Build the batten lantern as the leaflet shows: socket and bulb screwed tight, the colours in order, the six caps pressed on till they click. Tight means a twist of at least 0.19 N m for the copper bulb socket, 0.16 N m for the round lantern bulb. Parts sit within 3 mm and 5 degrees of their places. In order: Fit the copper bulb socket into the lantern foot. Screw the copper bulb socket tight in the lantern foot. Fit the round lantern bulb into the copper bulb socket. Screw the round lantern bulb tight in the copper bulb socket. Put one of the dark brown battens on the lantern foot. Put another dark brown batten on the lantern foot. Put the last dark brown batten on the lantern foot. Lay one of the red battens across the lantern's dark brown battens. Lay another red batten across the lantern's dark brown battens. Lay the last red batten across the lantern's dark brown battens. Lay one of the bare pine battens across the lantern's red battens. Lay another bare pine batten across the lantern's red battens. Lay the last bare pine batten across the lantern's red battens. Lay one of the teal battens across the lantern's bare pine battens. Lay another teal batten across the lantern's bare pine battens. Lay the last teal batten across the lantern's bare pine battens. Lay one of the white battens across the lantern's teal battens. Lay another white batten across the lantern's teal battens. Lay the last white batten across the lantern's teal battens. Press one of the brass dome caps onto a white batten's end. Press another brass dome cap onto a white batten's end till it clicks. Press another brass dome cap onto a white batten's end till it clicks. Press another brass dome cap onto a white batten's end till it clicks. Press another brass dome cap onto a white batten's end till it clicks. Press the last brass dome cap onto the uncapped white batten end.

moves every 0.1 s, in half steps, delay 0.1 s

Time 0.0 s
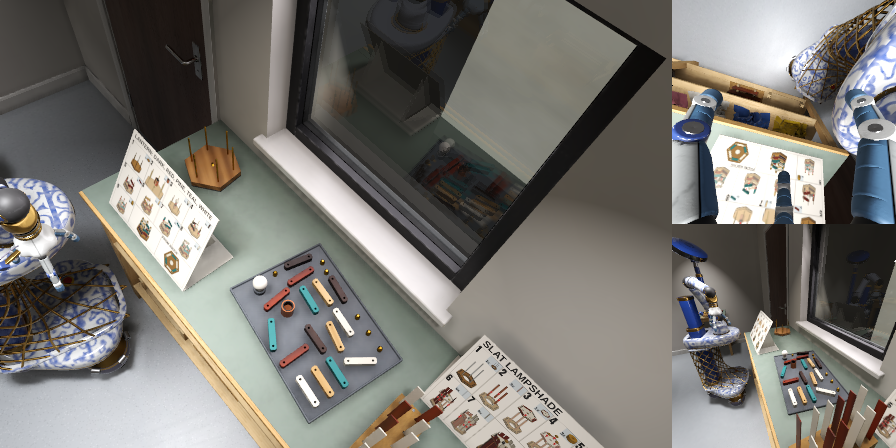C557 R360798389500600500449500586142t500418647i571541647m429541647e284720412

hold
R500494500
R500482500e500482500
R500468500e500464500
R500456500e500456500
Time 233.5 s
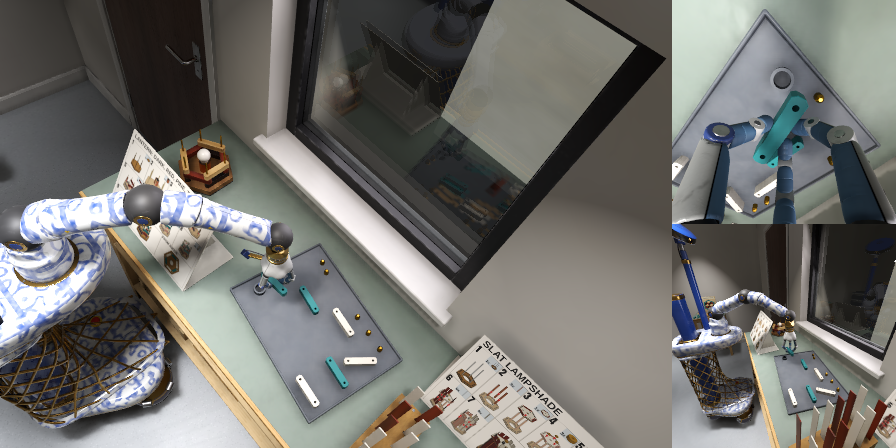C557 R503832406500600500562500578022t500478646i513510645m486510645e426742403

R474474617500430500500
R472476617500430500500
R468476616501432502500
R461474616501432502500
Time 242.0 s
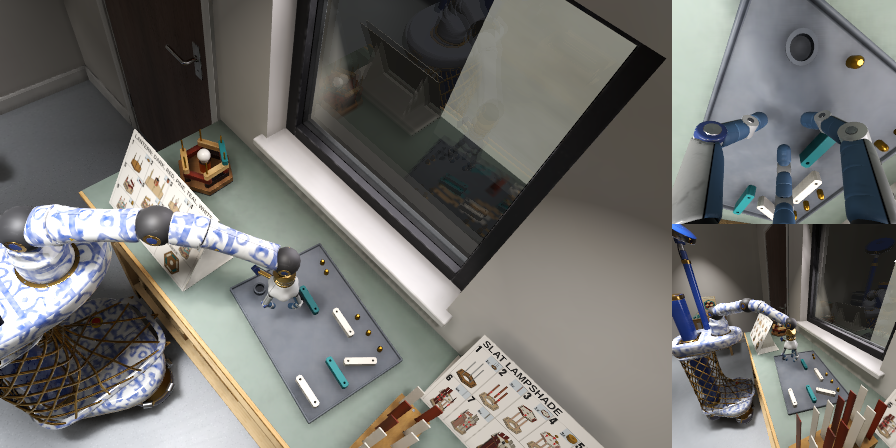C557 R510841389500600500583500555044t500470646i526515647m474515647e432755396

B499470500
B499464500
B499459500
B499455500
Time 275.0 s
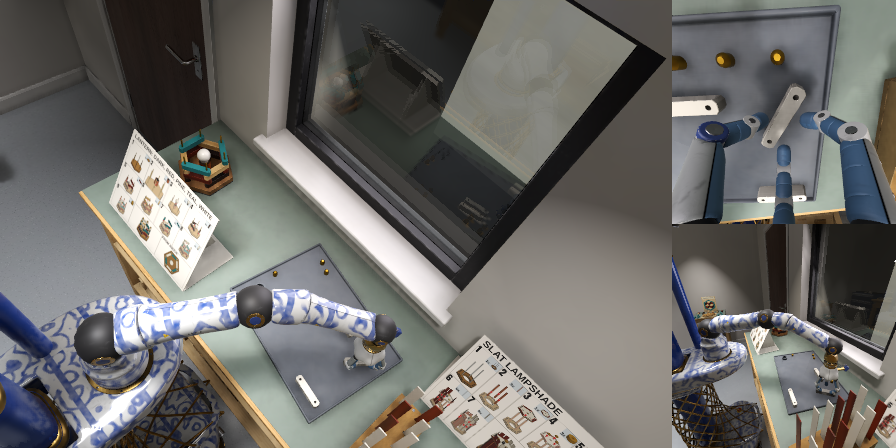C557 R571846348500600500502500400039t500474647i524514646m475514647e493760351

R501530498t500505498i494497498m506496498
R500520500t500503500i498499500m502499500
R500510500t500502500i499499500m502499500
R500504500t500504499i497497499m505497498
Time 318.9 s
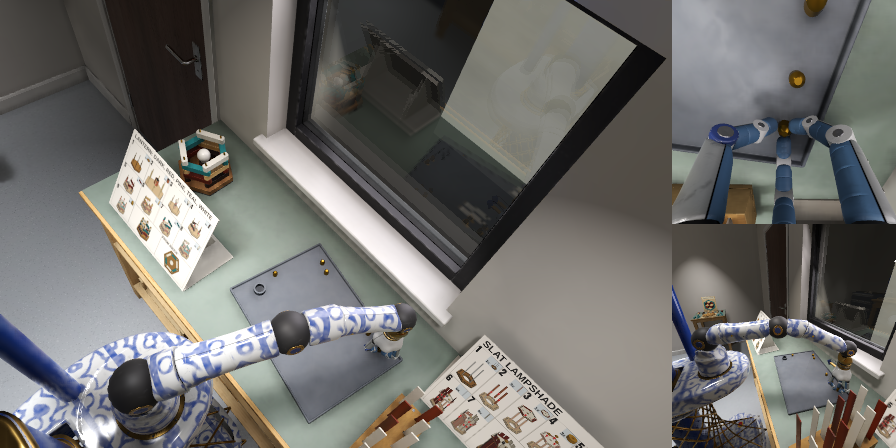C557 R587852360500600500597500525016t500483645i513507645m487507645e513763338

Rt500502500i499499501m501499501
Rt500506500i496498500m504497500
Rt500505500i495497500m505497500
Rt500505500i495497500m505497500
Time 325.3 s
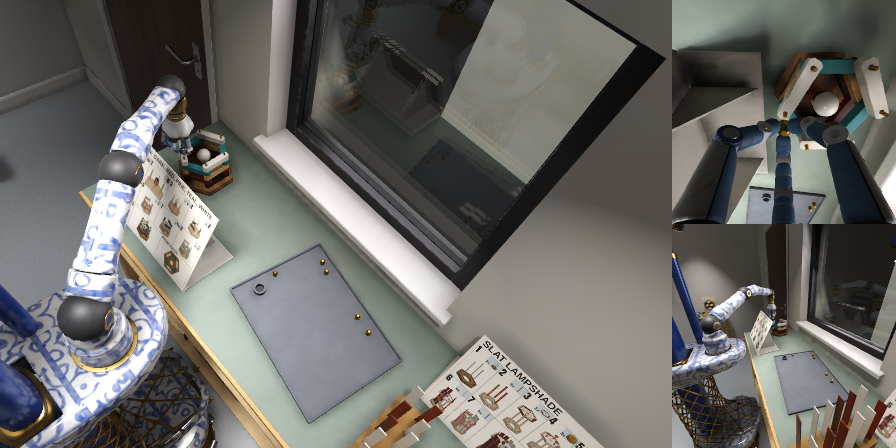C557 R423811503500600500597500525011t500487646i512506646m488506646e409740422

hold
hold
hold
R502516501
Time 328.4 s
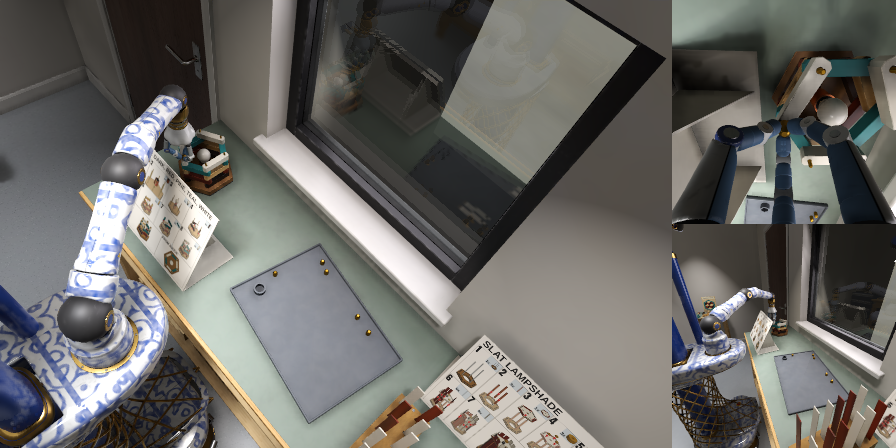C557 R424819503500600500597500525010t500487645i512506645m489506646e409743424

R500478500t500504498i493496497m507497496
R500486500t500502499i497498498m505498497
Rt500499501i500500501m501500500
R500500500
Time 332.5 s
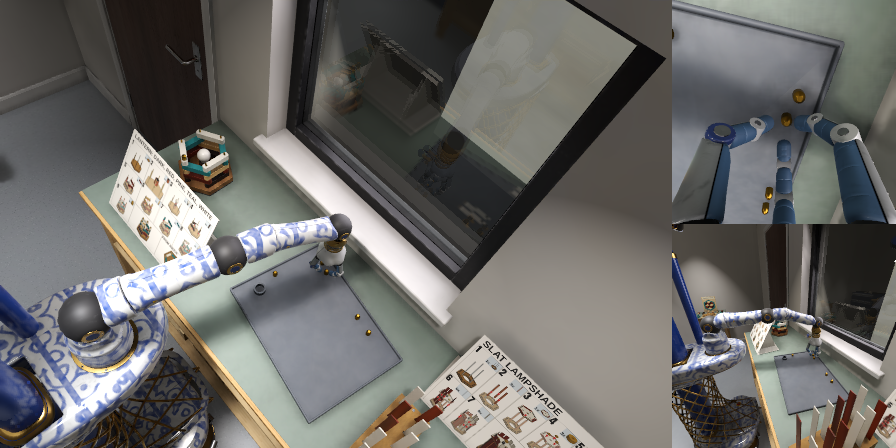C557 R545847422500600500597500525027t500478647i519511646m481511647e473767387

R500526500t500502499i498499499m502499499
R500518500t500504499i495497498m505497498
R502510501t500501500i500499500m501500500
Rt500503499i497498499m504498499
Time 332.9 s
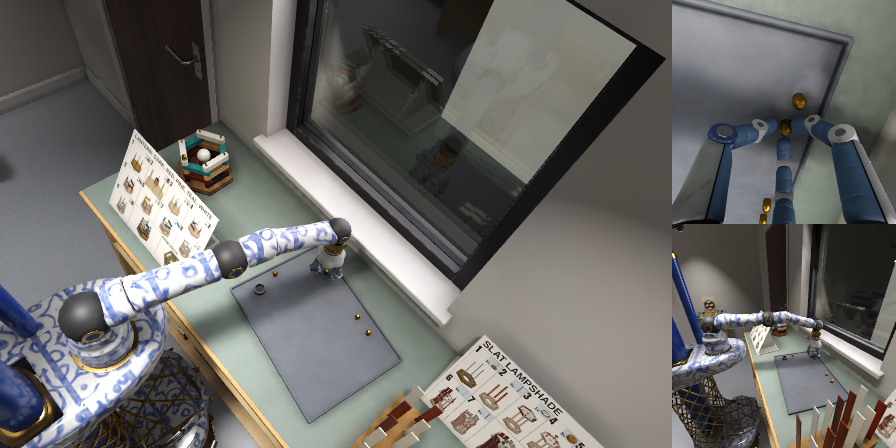C557 R545852422500600500597500525018t500483645i514508645m486508645e474773387

Rt500498501i502501502m498501502
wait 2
Rt500501501i499499501m501499501
Rt500504500i496498500m504498500
Ri495498500m505497500
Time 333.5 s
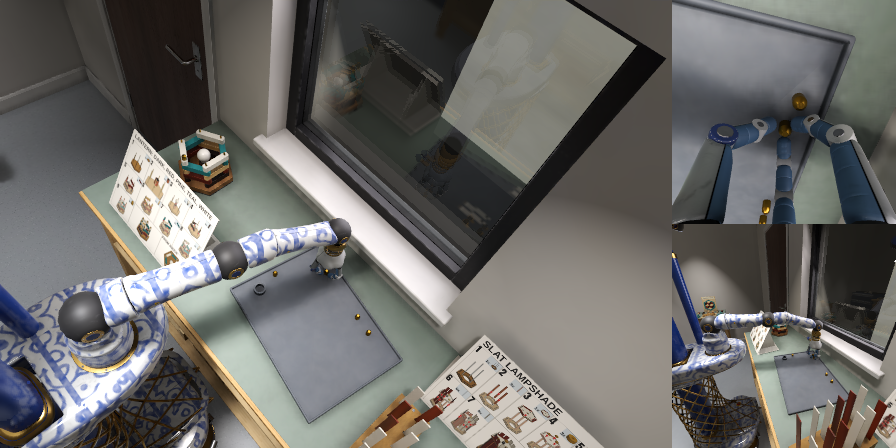C557 R545852422500600500597500525020t500482646i516509647m485509647e474774387

Rt500505500i495497500m505497500
Rt500504500i499500499m501500499
Rt500502499i495497497m505497497
Rt500505497i491495494m509495494
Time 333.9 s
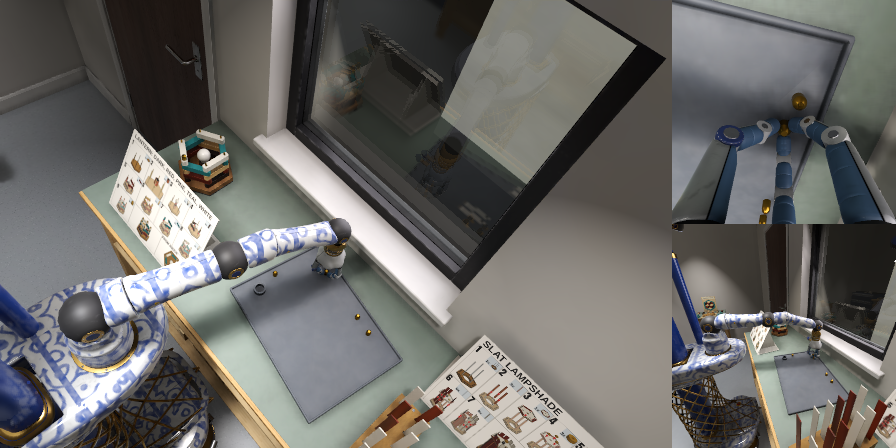C557 R545852422500600500597500525013t500486647i513507648m487507648e474773387

Ri490495495
Ri491496496
Rm508496496
Ri492496496
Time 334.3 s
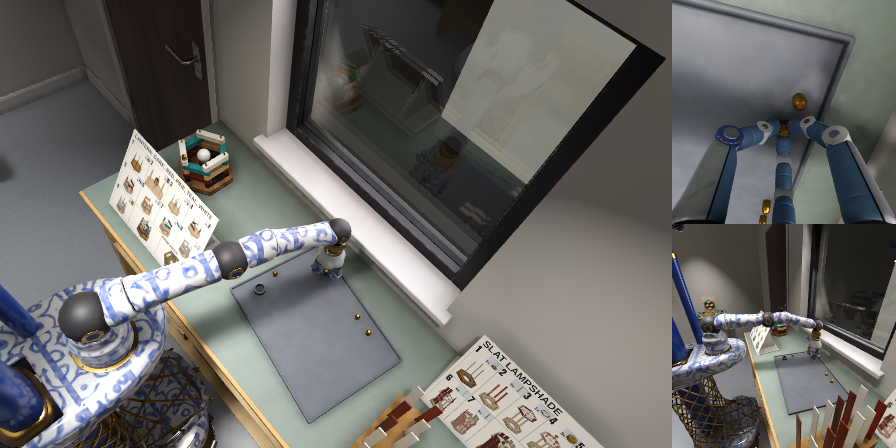C557 R545852422500600500597500525011t500486646i512506646m488506646e474774387

hold
R498496499
R498478501
R490458508
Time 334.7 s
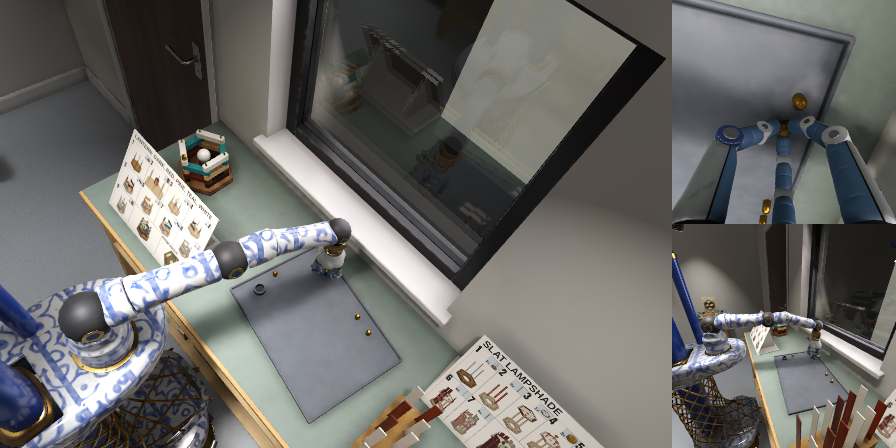C557 R545852422500600500597500525011t500486646i512506646m488506646e474773387

R467446524
R439444544
R416450559
R406460566
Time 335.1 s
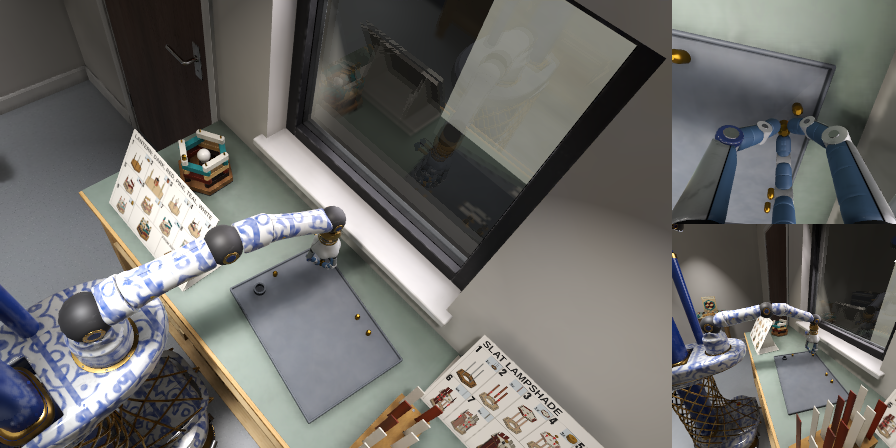C557 R538842428500600500597500525011t500486646i512506646m488506646e469756390

R404466568
R403466570
R403466570
R403466570
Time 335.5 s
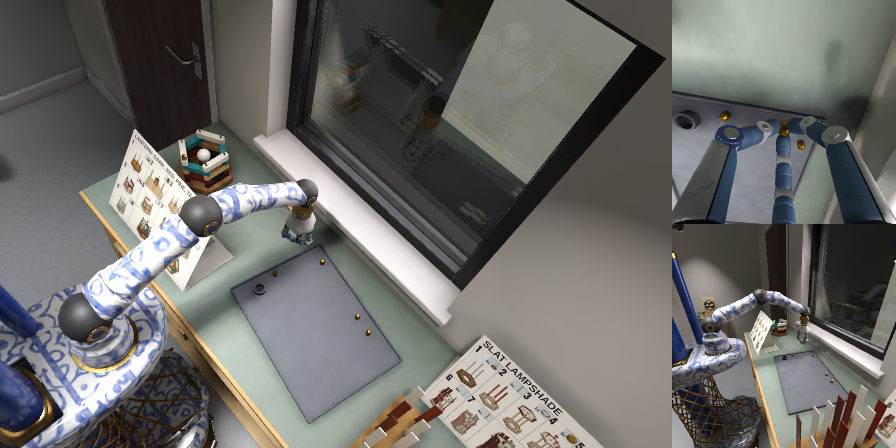C557 R517834443501600500597499525011t500486646i512506646m488506646e456740397

R402466567
R404466568
R403466570
R403466570
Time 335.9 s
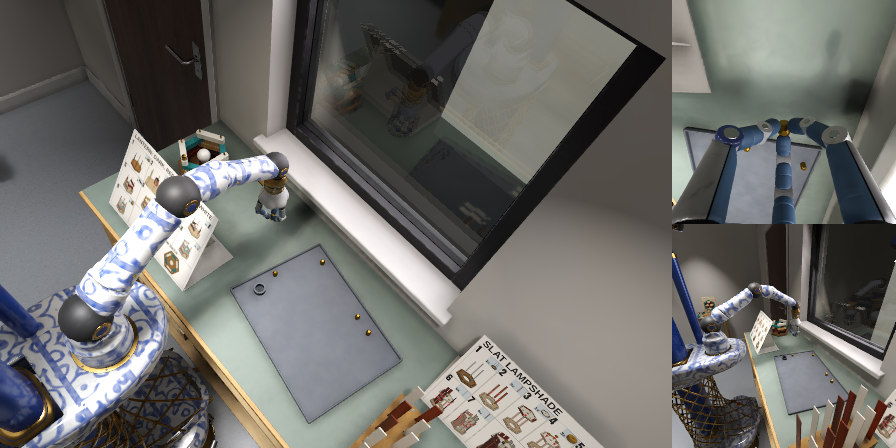C557 R496826458501600500597499525011t500487646i512506646m488506646e444732403

R404466568
R404466568
R403466570t500505497m508497497
R403466570
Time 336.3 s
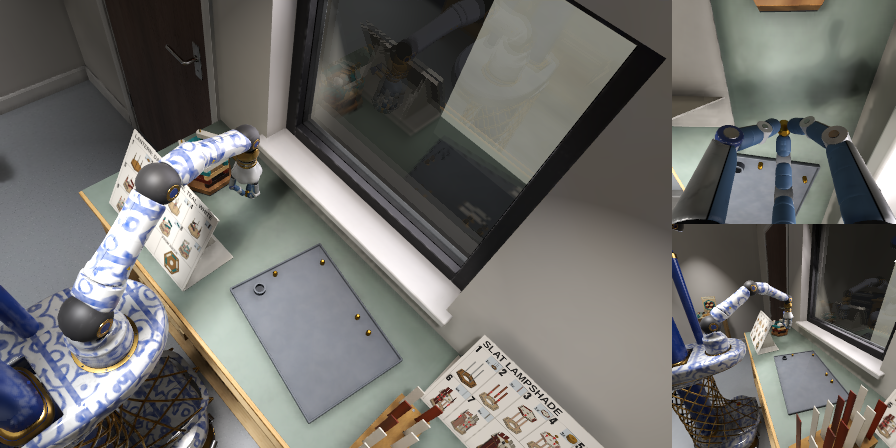C557 R475819474500600500597500525011t500487646i512506646m488506646e432730409

R404468568
R406470566
R411474563
R421482556
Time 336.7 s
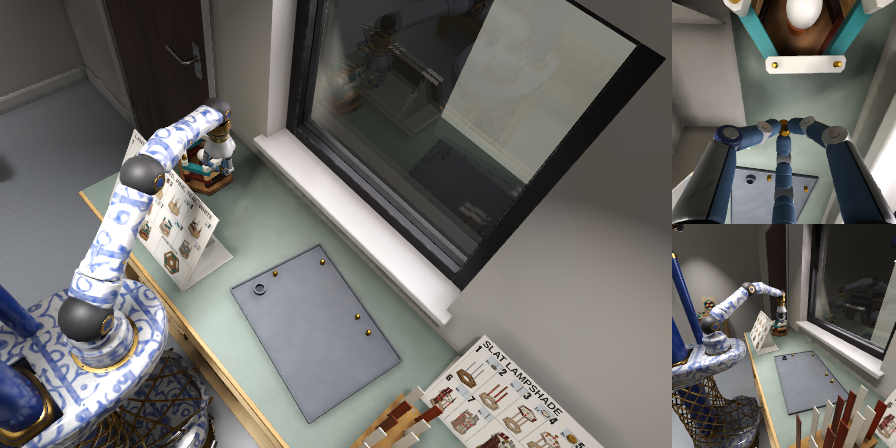C557 R453811489501600500597500525011t500487645i512506646m488506647e422733415

R450502534
R479518515
R495514505
R498506501
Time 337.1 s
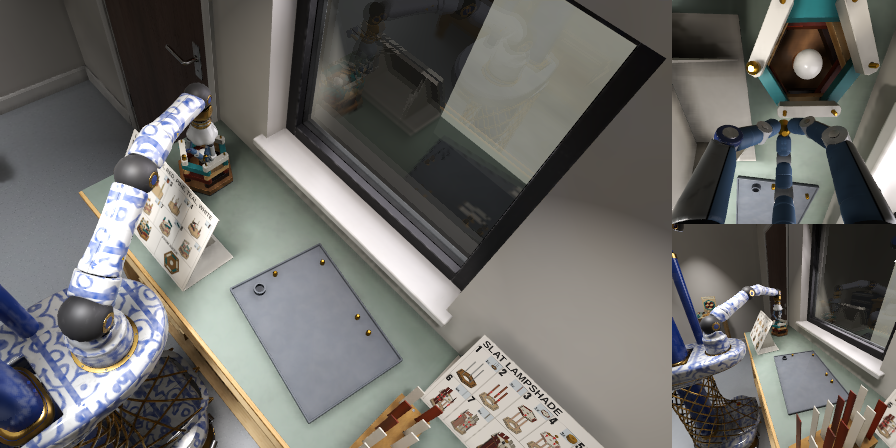C557 R442811498501600500597500525011t500487645i512506646m488506647e418740420

hold
hold
R502510499
R502518499
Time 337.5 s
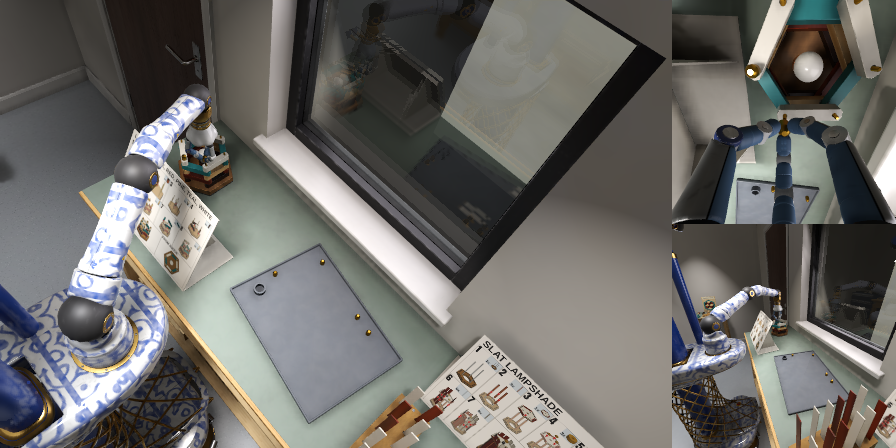C557 R441812498500600500597500525011t500487645i512506646m488506647e418740421

R502518501
R502514501
R500512500
R500512500
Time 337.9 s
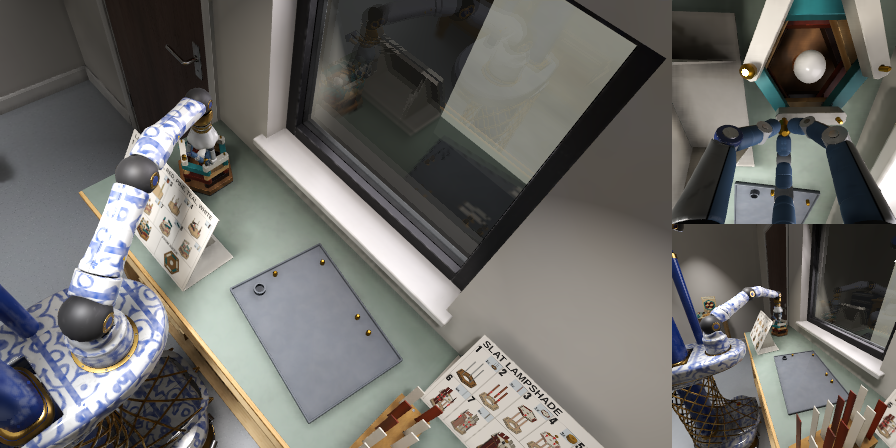C557 R442816498500600500597500525011t500487645i512506646m488506647e418741421

R500508500
hold
hold
hold
R500508500t500509496i487494494m513494493
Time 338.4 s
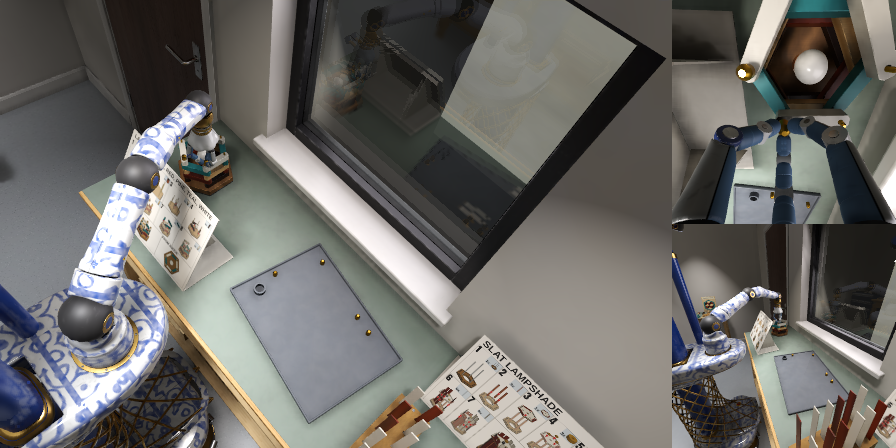C557 R442818498500600500597500525011t500487645i512506646m488506647e418741421

R500516500t500513493i482491489m518491489
R500516500
R501516498m518491489
R500516500
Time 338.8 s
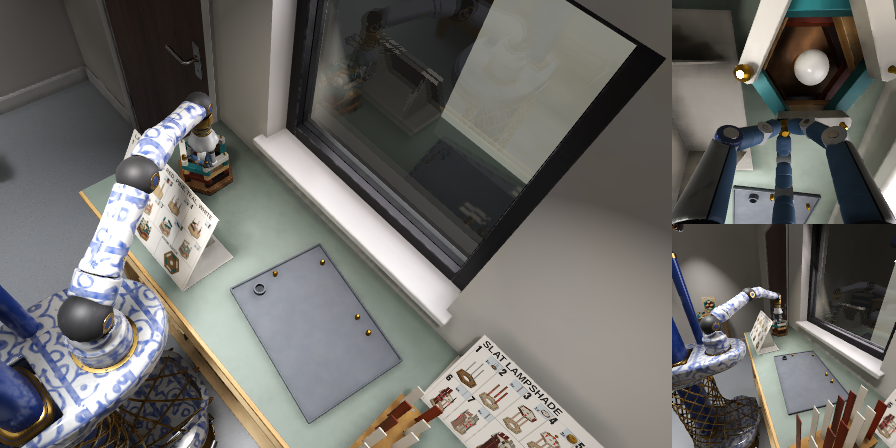C557 R442819498500600500597500525009t500488645i511506646m489506646e418742421

hold
Ri483490490
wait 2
R500504500t500509495i487493493m514494492
R500492500t500507497i489495495m511496495
R500484500t500505498i492496497m509497496
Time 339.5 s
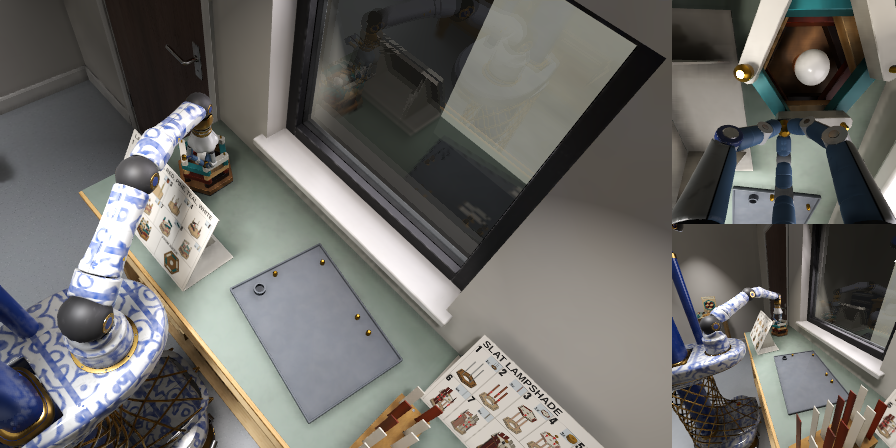C557 R442819498500600500597499525009t500488645i511506646m489506646e418741421

R500478500t500504498i493497497m507498497
Ri495497497m506498497
R500496500t500499501i497498499m502498499
Ri498499499
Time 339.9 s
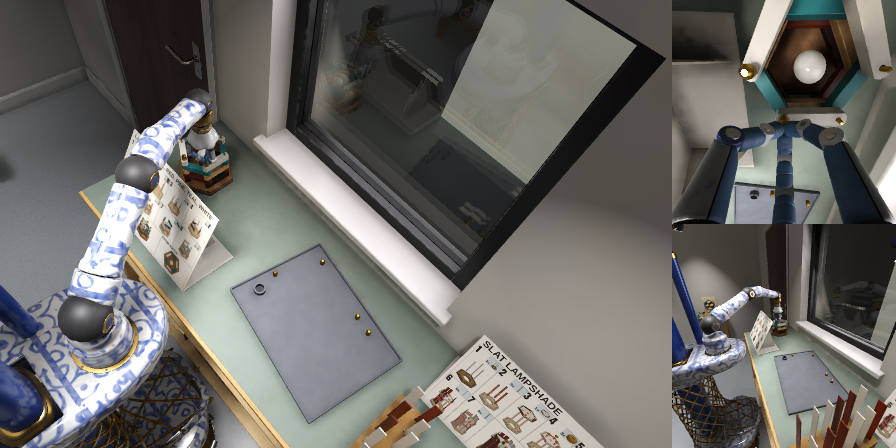C557 R442816498500600500597500525001t500491643i507504644m494505644e418741421

Rt500496503i502501502m498501502
R501500498t500500502i499500502m500500502
R501496498t500494502i507505502m493504502
R505478495t500490501i511507501m489506501
R516466486
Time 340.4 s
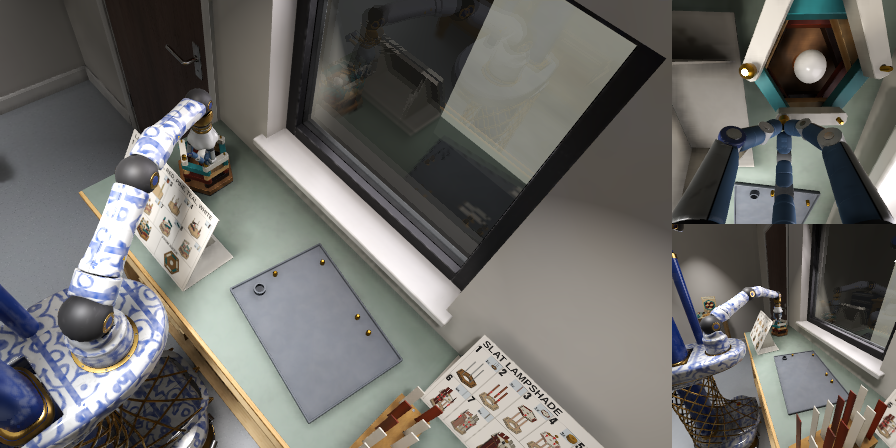C557 R442816498500600500597500525005t500488646i509505647m492505646e418740421

R546480460t500494500i507504500
R574500437
R590514424
R591520422
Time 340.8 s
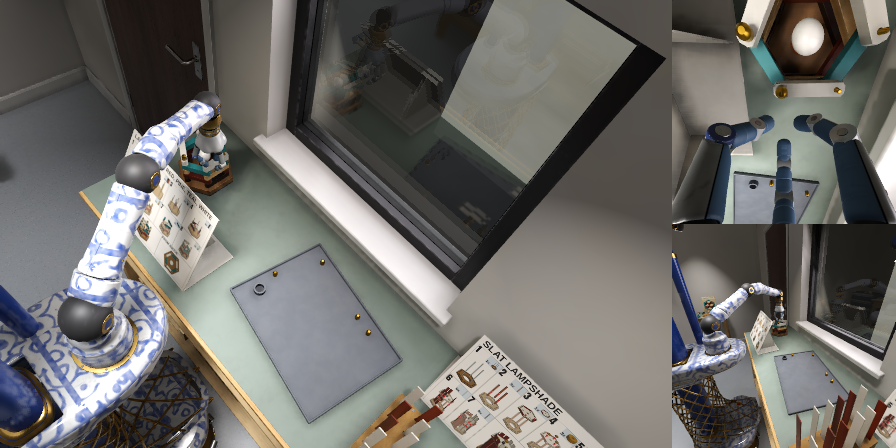C557 R451812490500600500597500525027t500478647i519511647m482510647e421732415

R589524422
R590524424
R590522424
R591524422
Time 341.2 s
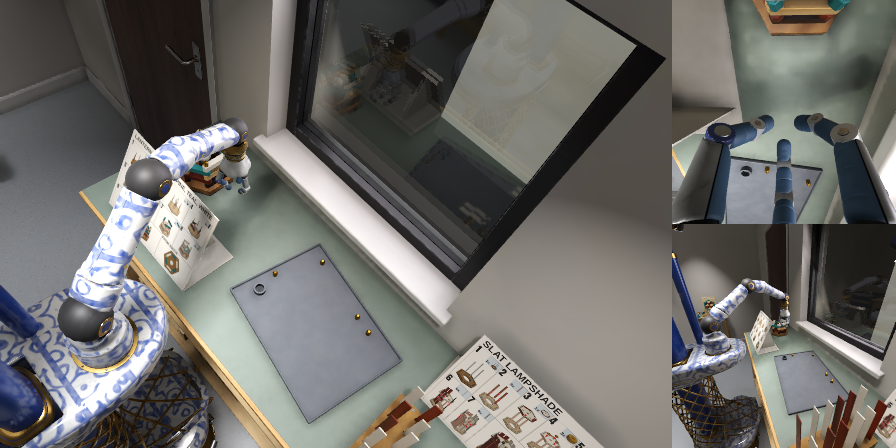C557 R471817473500600500597500525028t500478647i519511647m481511647e430726407

R589524422
R588522424
R588524424
R590524424
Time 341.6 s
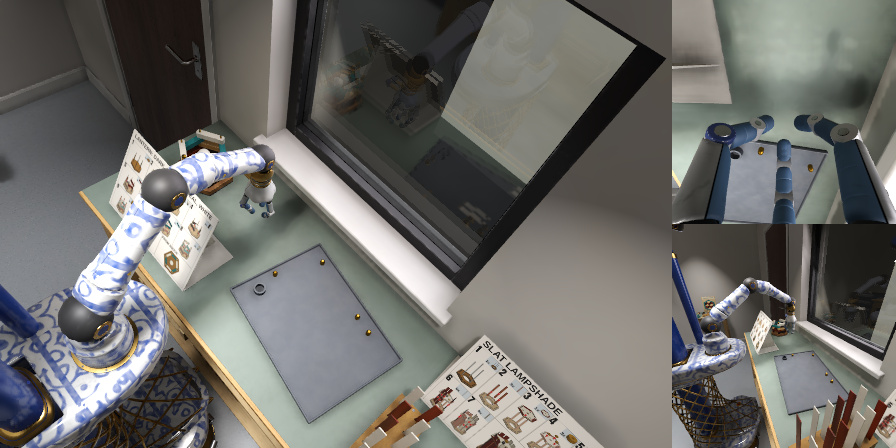C557 R491822455500600500597500525028t500478647i519511647m481511647e440725401

R591524422
R591522422
R588524424
R588524424
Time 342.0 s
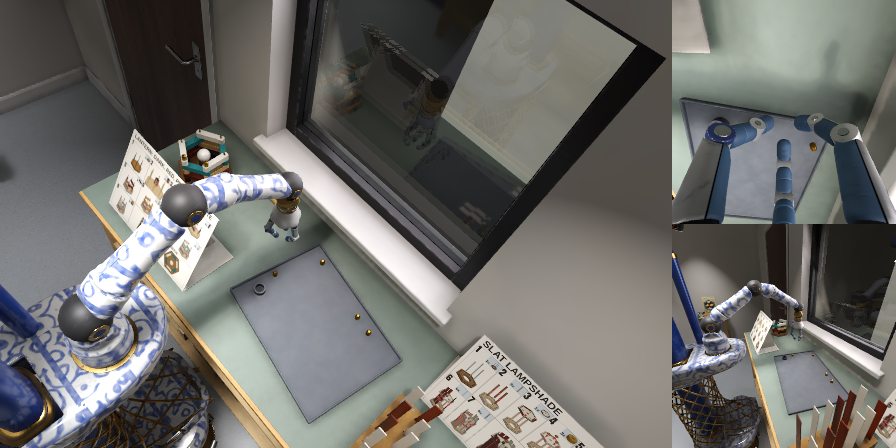C557 R510828438499600500597501525028t500478647i519511647m481511647e452729394

R589524422
R589524422
R590524424
R586526425
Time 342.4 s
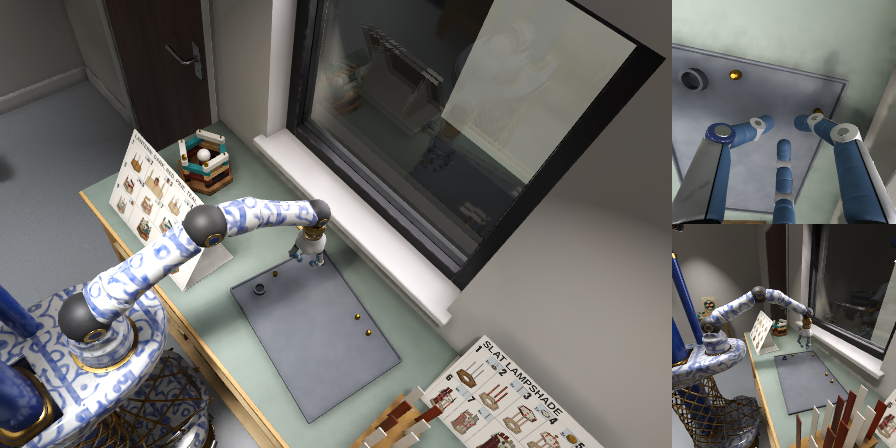C557 R530833421499600500597501525028t500478647i519511647m481511647e464738387

R577530433
R562534446
R537534468
R513528489
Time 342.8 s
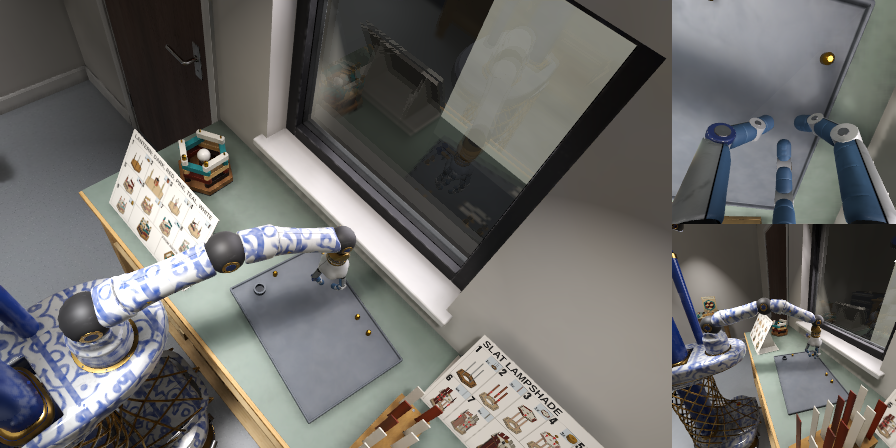C557 R547840406499600500597501525028t500478647i519511647m481511647e474753379

R502516499
hold
R500500500
hold
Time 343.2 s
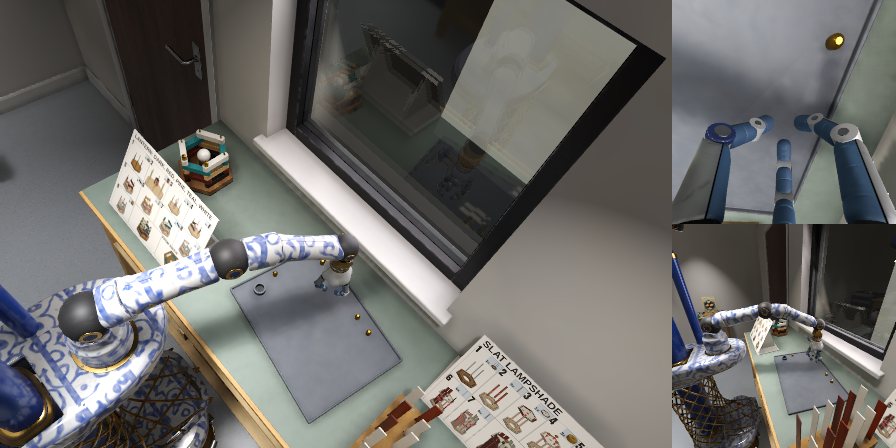C557 R548844405499600500597501525028t500478647i519511647m481511647e475757379

hold
B500494500
B500483500
B499472500
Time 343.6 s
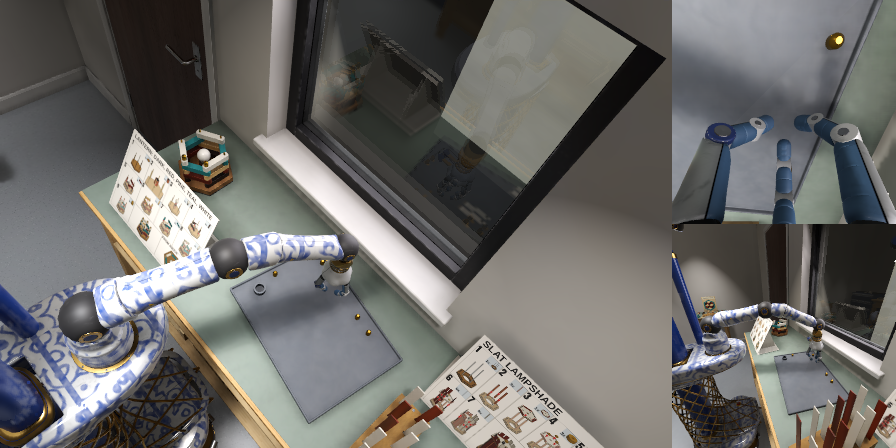C557 R549844404500600500597500525028t500478647i519511647m481511647e476756378

B499464500
B499457501
B499453501
B499452500
